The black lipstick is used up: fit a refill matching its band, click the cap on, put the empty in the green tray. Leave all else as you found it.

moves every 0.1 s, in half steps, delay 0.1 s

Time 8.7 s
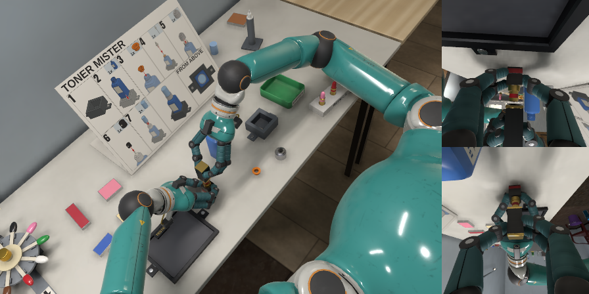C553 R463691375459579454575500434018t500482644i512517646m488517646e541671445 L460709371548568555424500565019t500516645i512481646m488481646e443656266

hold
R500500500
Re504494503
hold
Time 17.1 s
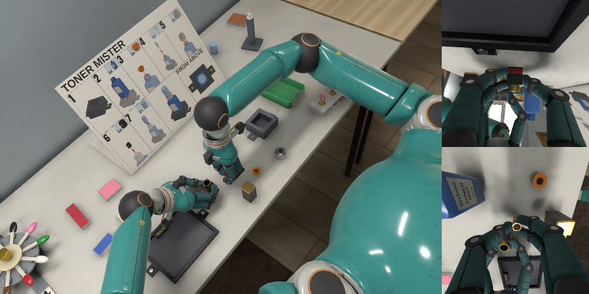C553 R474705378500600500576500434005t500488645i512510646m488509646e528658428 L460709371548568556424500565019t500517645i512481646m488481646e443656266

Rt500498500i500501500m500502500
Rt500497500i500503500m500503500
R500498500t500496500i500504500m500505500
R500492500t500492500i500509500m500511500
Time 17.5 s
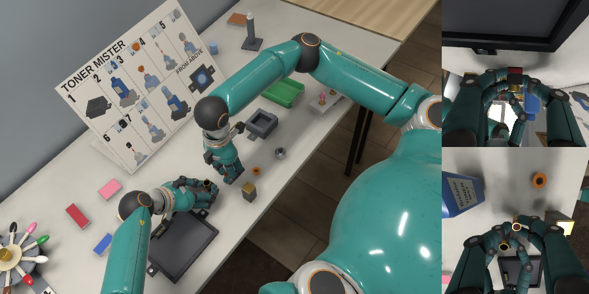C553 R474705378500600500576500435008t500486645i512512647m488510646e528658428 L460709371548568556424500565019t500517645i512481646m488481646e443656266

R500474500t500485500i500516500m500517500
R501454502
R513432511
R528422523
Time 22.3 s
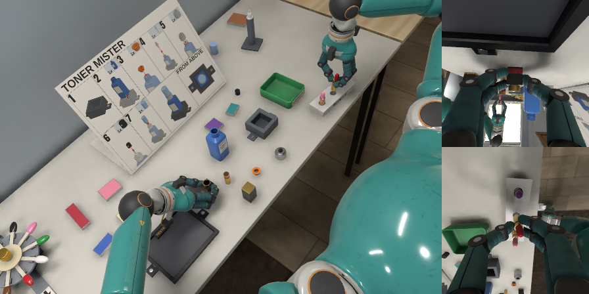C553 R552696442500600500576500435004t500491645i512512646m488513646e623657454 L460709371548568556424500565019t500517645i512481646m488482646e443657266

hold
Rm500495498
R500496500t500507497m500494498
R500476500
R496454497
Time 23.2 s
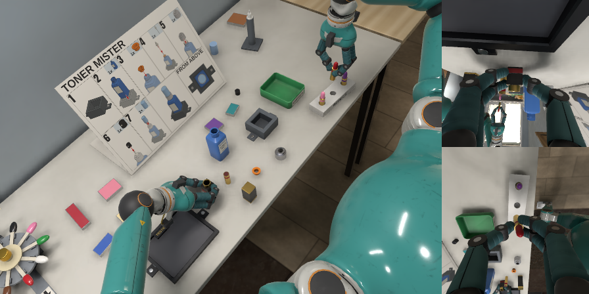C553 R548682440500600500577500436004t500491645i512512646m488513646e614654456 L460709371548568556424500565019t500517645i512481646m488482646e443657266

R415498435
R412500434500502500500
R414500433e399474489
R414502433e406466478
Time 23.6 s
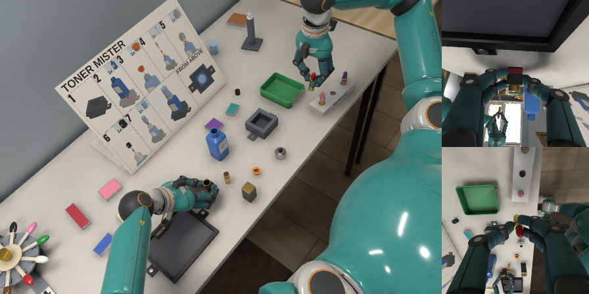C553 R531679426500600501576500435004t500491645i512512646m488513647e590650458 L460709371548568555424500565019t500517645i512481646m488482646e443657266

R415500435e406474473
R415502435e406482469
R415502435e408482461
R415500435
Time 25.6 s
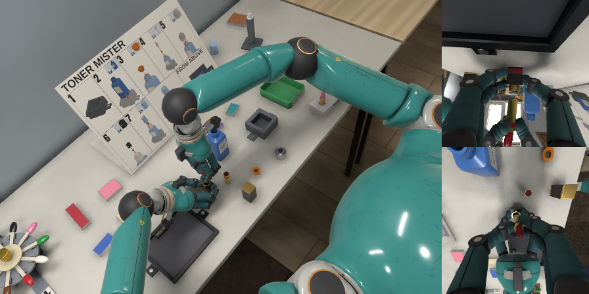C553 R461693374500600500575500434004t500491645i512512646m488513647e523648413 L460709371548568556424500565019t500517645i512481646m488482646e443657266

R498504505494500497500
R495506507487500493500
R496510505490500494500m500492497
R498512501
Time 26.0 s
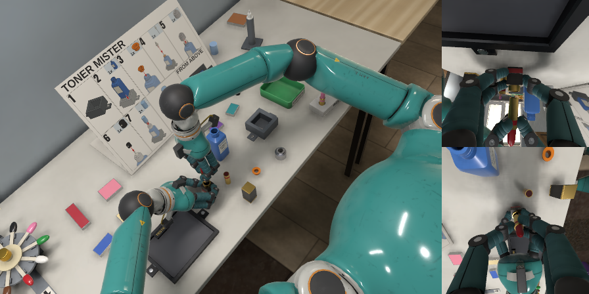C553 R461693375503600494575494434004t500491645i512512646m488513647e522650413 L460709371548568555424500565019t500517645i512481646m488482646e443657266

R500512500
R500514500
R500516500
R498518501
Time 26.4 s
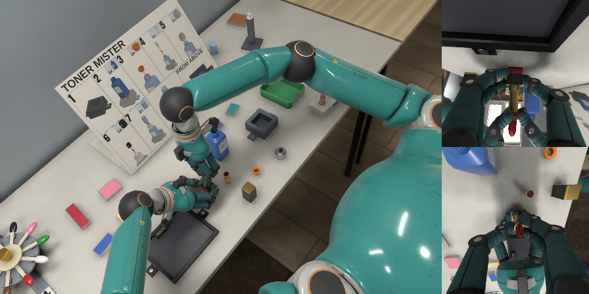C553 R461697375504600494575493435004t500491645i512512646m488512646e522652414 L460709371548568556424500565019t500517645i512481646m488482646e443657266

R500522500
R500524500
R498520501
R500514500
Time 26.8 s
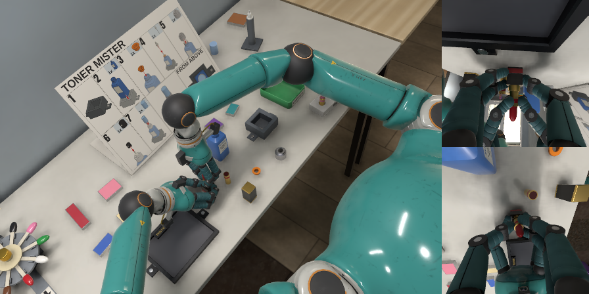C553 R460701375504600494575493435004t500491645i512512646m488512646e521654415 L460709371548568556424500565019t500517645i512481646m488482646e443657266

R500510500
Re502492499
hold
hold
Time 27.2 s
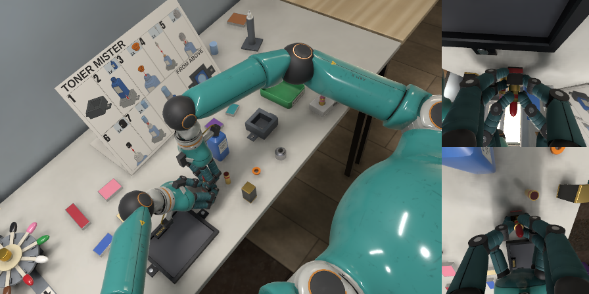C553 R461702374504600494575493435004t500491645i512512646m488512646e522654415 L460709371548568556424500565019t500517645i512481646m488482646e443657266

R499502503t500506498i500496499m500494498
Rt500502499i500499499m500498499
R500500500t500499500i500501500m500501500
Rt500498500i500502500m500502500
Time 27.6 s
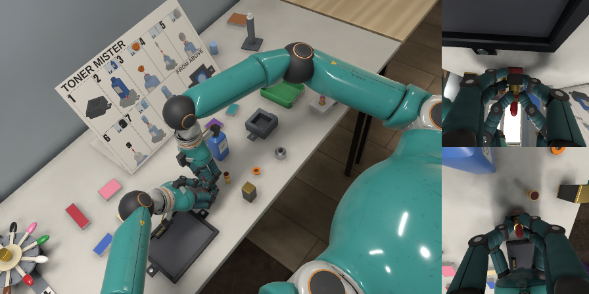C553 R460702375504600494575493435005t500491646i512512646m488513646e522654415 L460709371548568556424500565019t500517645i512481646m488482646e443656266

R500498500t500497500i500503500m500503500
R500492500t500496500i500504500m500505500
R500476500t500486500i500514500m500513500
R502462499t500479500i500520501m500520500
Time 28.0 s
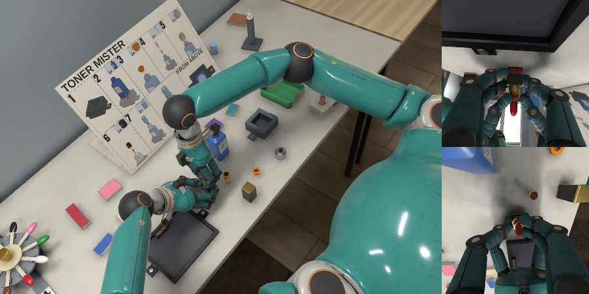C553 R461701375504600494575493435012t500487646i512516646m488517646e522654415 L460709371548568556424500565019t500517645i512481646m488482646e443656266

R510454497t500474499i500524500m500524500
R522454495499500503500i500516500m500515500
R545470487499500507500t500490500
R567490480498500508500t500496500i500503500
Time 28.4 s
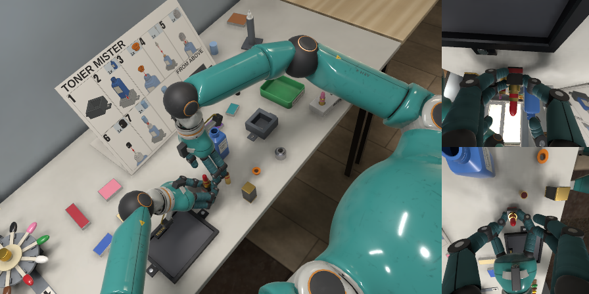C553 R464691373502600494575495435061t500461645i512538647m488539647e523649415 L460709371548568556424500565019t500517645i512481646m488482646e443656266

R576500477496500509500e538488554
R576502477496500509500e540486549
R575502478496500509500e536490542
R568508479495500507500e530496534
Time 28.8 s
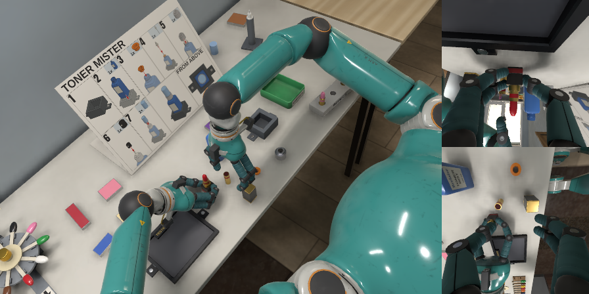C553 R480691368494599492576499435064t500459645i512540647m488539647e531646426 L460709371548568556424500565019t500517645i512481646m488482646e443657266

R546518484
R523528492498500501500
R508520498
hold
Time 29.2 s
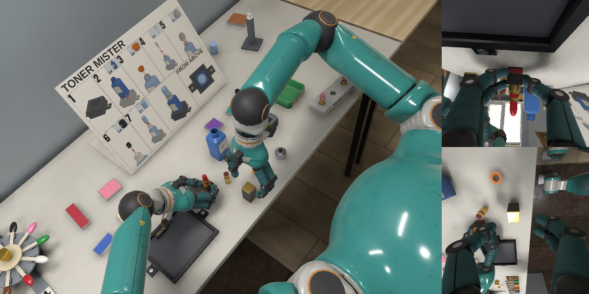C553 R489696365491599490576500435064t500459645i512540647m488539647e536647432 L460709371548568556424500565019t500517645i512481646m488482646e443657266

hold
hold
R499510503490502507500t500504500i500496500m500496500
R499520507480504518500t500505500i500495500m500495500
R501526511474504523500t500505500i500495500m500495500
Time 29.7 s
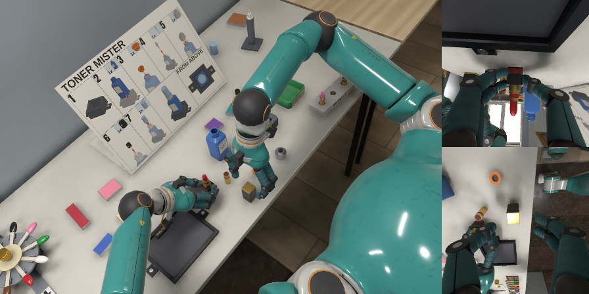C553 R489696365488598487575500434063t500459645i512540647m488539647e537648434 L460709371548568556424500565019t500517645i512482646m488482646e443657266

R503526510472502524500t500505500i500495500m500495500
R502528508470500525500t500505500i500495500m500495500e550550555
R500528504470500525500t500505500i500495500m500495500e552550554
R502528504474500523500t500505500i500495500m500495500
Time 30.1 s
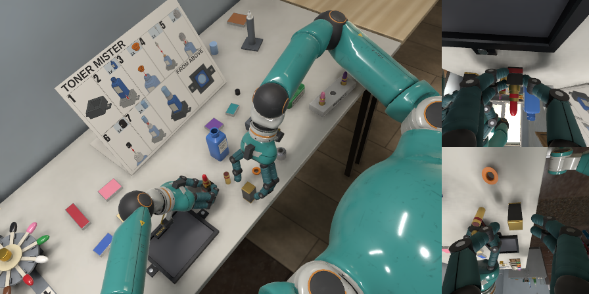C553 R489702367471590468574500433051t500465646i512534647m488533647e547659447 L460709371548568556424500565019t500517645i512481646m488482646e443657266

R502526504479500520500t500505500i500495500m500495500
R501516502486500512500t500505500i500495500m500495500
Rt500505500i500495500m500495500
Rt500505500i500495500m500495500
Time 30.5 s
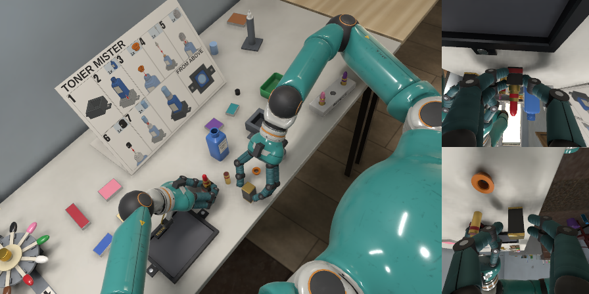C553 R489707367459579455574500433039t500471646i512528647m488527647e555668454 L460709371548568556424500565019t500517645i512481646m488482646e443657266

Rt500505500i500495500m500495500
Rt500505500i500495500m500495500
Rt500505500i500495500m500495500
Rt500505500i500495500m500495500
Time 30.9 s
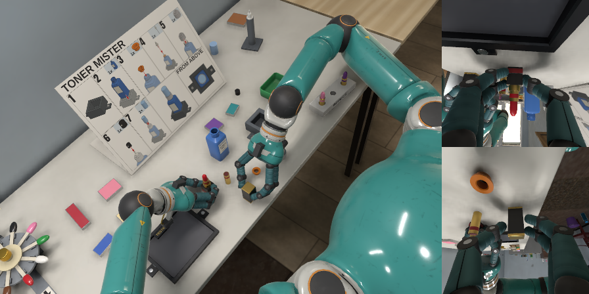C553 R489707367458579454574500433028t500477646i512522647m488522647e555668454 L460709371548568556424500565019t500517645i512481646m488482646e443657266

Rt500505500i500495500m500495500
Rt500501500i500499500m500499500
R500496500t500514494i500490496m500489496
R500476500t500527486i500480491m500479491
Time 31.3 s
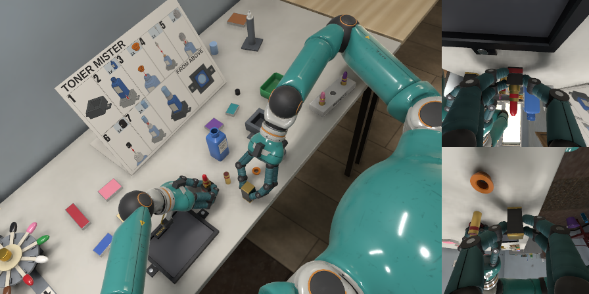C553 R489707367459579454574500433022t500480646i512519647m488519647e555668454 L460709371548568556424500565019t500517645i512481646m488482646e443657266

R500450500t500535479i500472487m500472486
R500424500t500533480
R495412503t500533481m500472486
R474418507i500472487e491456484
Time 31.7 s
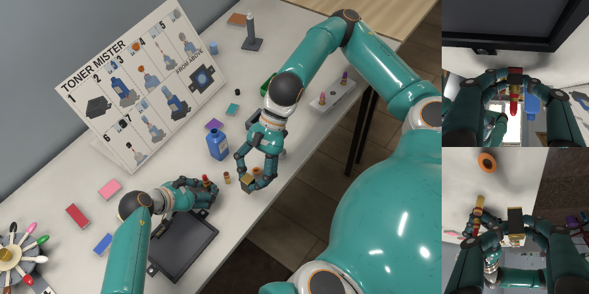C553 R489694367458579454574500433018t500483644i512518646m488518646e555663453 L460709371548568556424500565019t500517645i512481646m488482646e443657266

R450438513500498500500t500532482
R431466519
R417490524500498500500
R414500526
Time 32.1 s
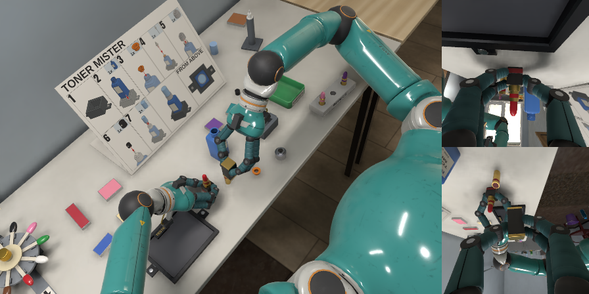C553 R477683370459579454575500434018t500483644i512518646m488518646e551658449 L460709371548568556424500565019t500517645i512481646m488482646e443657266

R421504522500498500500
R447512515
R472520508e488508495
R490516503e500502500
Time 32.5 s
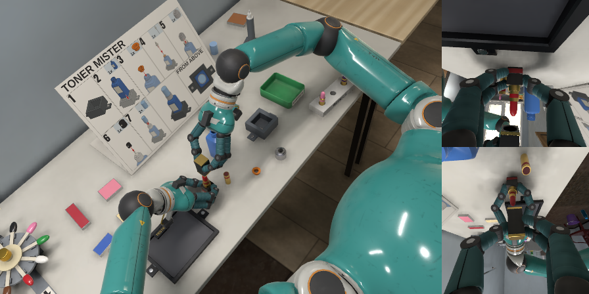C553 R463685374460579453576499435018t500483644i512518646m488518646e543661444 L460709371548568556424500565019t500517645i512481646m488482646e443657266

hold
hold
hold
R499510498497500499500
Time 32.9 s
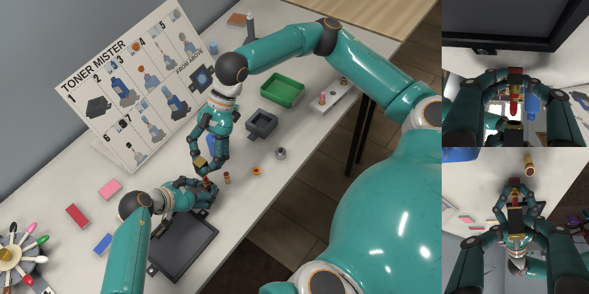C553 R462686375460579454576500435018t500483644i512518646m488518646e542661444 L460709371548568556424500565019t500517645i512481646m488482646e443656266

R499520498496500497500
R499528498
R499530498
R500532500
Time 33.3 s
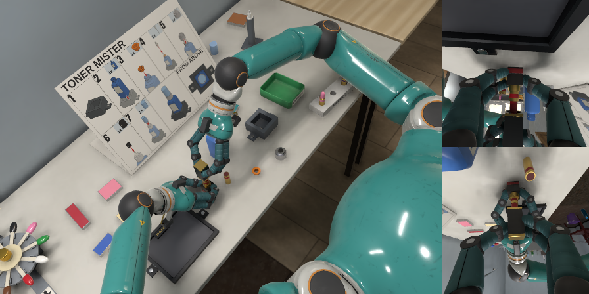C553 R462691374461579452576498435018t500483644i512518646m488518646e542664445 L460709371548568556424500565019t500517645i512482646m488482646e443656266

R500528500
R500516500
hold
hold
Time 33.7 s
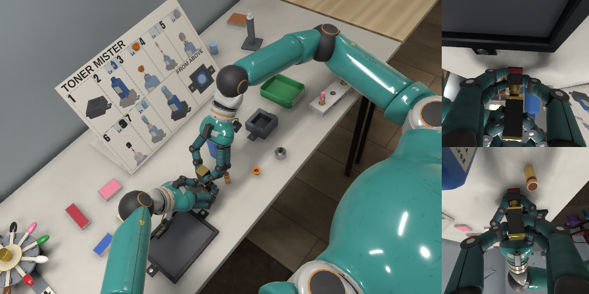C553 R462696374461579452576498435018t500483644i512518646m488518646e542667446 L460709371548568556424500565019t500517645i512482646m488482646e443656266

hold
R500502500
hold
R503506501
R502510499
R500514500
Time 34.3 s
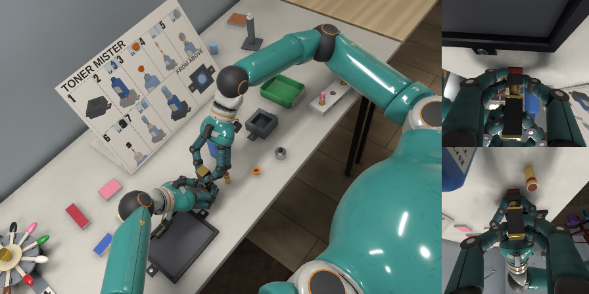C553 R462696374461579452576498435018t500483644i512518646m488518646e543668446 L460709371548568556424500565019t500517645i512482646m488482646e443656266

R500514500
R500512500
R500512500 Lt500469483m500528486
R500508500
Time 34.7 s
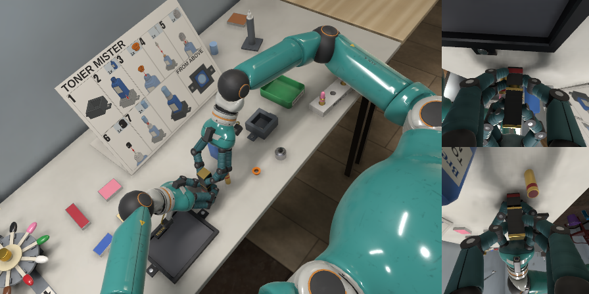C553 R462699374461579452576498435018t500483644i512518646m488518646e543669446 L460709371548568556424500565019t500517645i512482646m488482646e443656266

R500504500499500498500
hold
hold
R501512502500500500500e504498503
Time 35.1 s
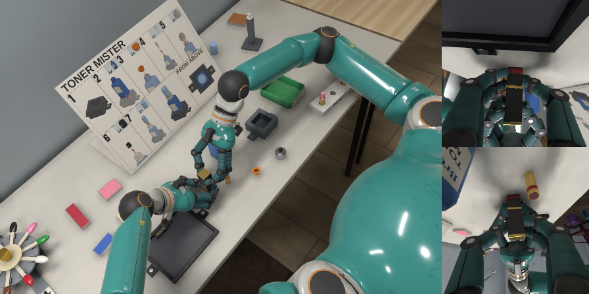C553 R462700374461579452576497435018t500483644i512518646m488518646e543670446 L460709371548568556424500565019t500517645i512482646m488482646e443656266

R501522502
R502530504
R502536504
R502536504
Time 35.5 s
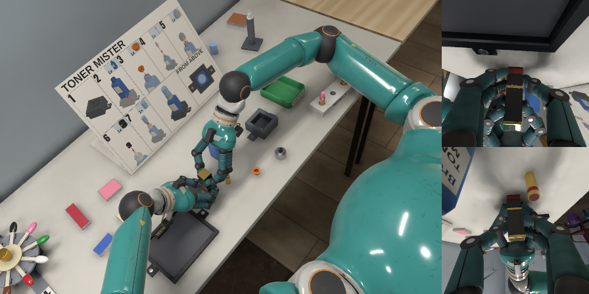C553 R463700374460578451576498434018t500483644i512518646m488518646e544670447 L460709371548568556424500565019t500517645i512482646m488482646e443656266

hold
hold
R501520502
R500512500
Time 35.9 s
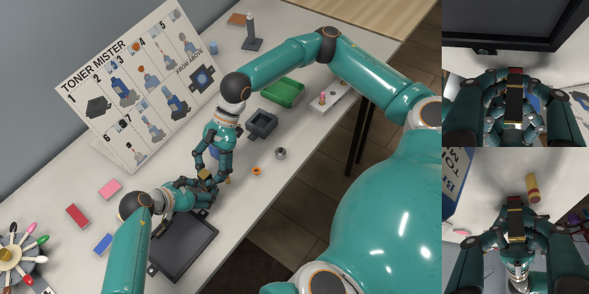C553 R463701374459577451576498434018t500483644i512518646m488518646e544670447 L460709371548568556424500565019t500517645i512482646m488482646e443656266

R500502500
R500496500
R499496498
hold
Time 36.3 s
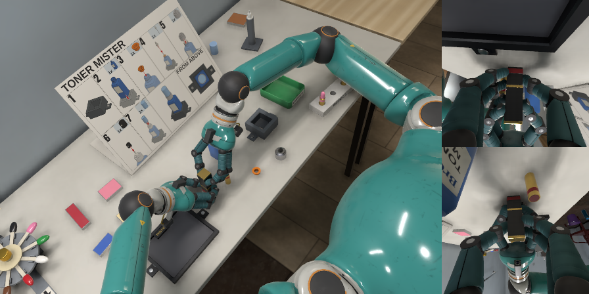C553 R462700374461579452576497434018t500483644i512518646m488518646e543670446 L460709371548568555424500565019t500517645i512482646m488482646e443656266

R500496500
hold
Rt500526487i500479491m500479491
R500498500t500509497i500493498m500493498
R500500500t500499500i500501500m500501500
R500502500t500498500i500502500m500502500
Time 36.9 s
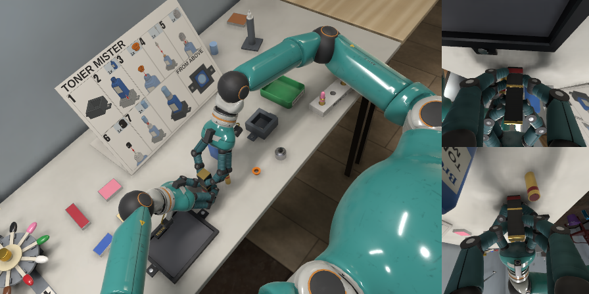C553 R462700374461579452575497434019t500482645i512518646m488518646e543669446 L460709371548568555424500565019t500517645i512482646m488482646e443656266

Rt500497500i500503500m500503500
Rt500497500i500504500m500504500
R500498500502500499500t500494500i500506500m500506500
R499486498510500493500t500494500
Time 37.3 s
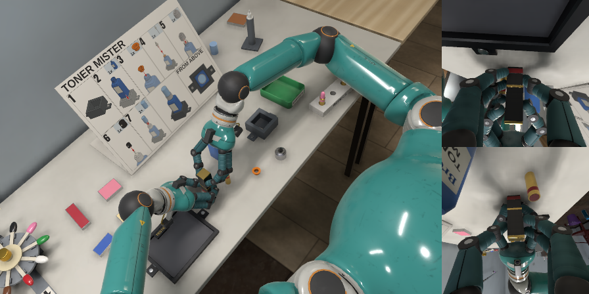C553 R462700374461578452576498435026t500478645i512522647m488521646e543670446 L460709371548568556424500565019t500517645i512482646m488482646e443656266

R499470498519500485500
R498460496524500481500
R499460498527500479500
R507466501527500479500e473438449
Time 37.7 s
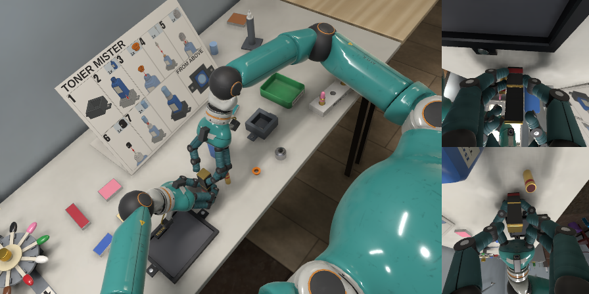C553 R462695374469587461575498434036t500473645i512526647m488526646e538661440 L460709371548568555424500565019t500517645i512482646m488482646e443656266

R515476503527500479500
R524488507527500479500
R533498510527498479500
R535502511527498479500
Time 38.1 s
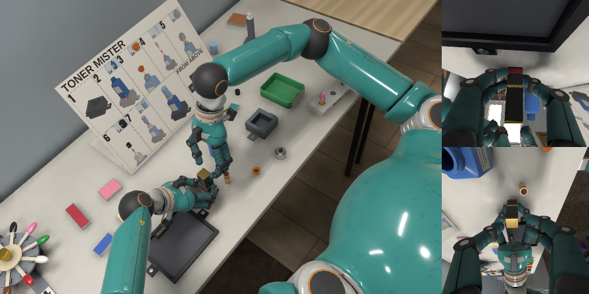C553 R466689375484597480575499434037t500473645i512526647m488526646e533650430 L460709371548568556424500565019t500517645i512482646m488482646e443657266

R533506512525500480500
R524522507519500485500
R514536506513500491500
R506540503e496510502
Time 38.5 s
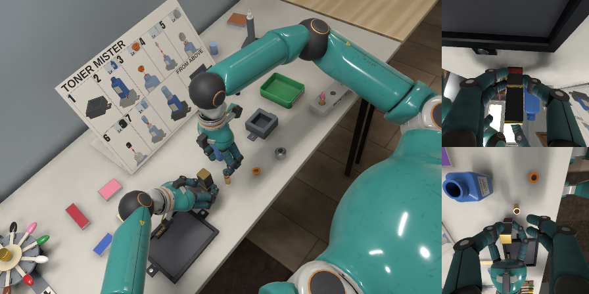C553 R473691378498600497575500434037t500473645i512526647m488526646e531647425 L460709371548568556424500565019t500517645i512482646m488482646e443657266

R503536501e498510505
R500522500
hold
hold
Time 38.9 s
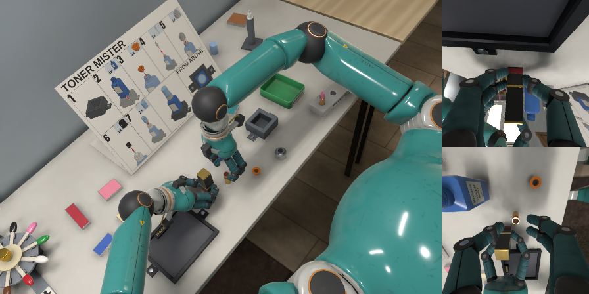C553 R474699378500600500575500434037t500473645i512526647m488526646e530649426 L460709371548568556424500565019t500517645i512482646m488482646e443656266

hold
R498514501t500504500i500495500m500495500 Lt500483493i500515494m500515494
R498526501 L500500500t500499500i500501500m500501500
R498530501i500495500 Lt500501500i500499500m500499500
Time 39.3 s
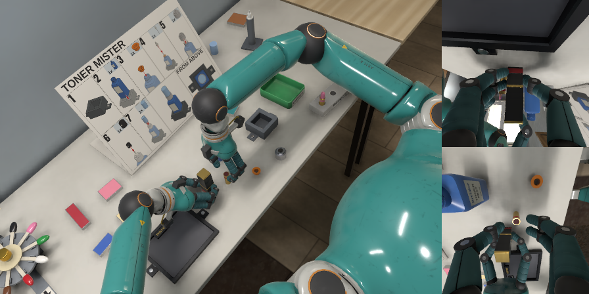C553 R474701378500600500575500434033t500474645i512525647m488524646e530650426 L460709371548568556424500565019t500518645i512481646m488482646e443656266

R498526501t500504501i500495500m500495500 Lt500502500i500498500m500498500
R500516500t500504501i500495500m500496500 Lt500503500i500497500m500497500
Rt500504500i500495500m500496500 L500498500t500509500i500492500m500492500
Rt500505500i500495500m500495500 L494490492t500518500i500483500m500483500
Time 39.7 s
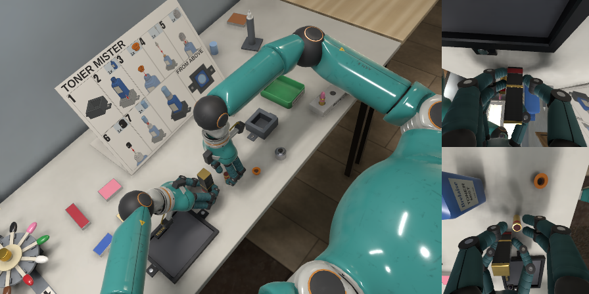C553 R474705378500600500575500434023t500479646i512519647m488519646e529653427 L460709371548568555424500565026t500521645i512478646m488478646e443656266

Rt500505500i500495500 L487480484t500517500
Rt500505500i500495500m500495500 L482474480i500490500
R500498500t500505500i500495500m500495500 L482472480
R500484500t500505500i500495500m500495500 L481468478
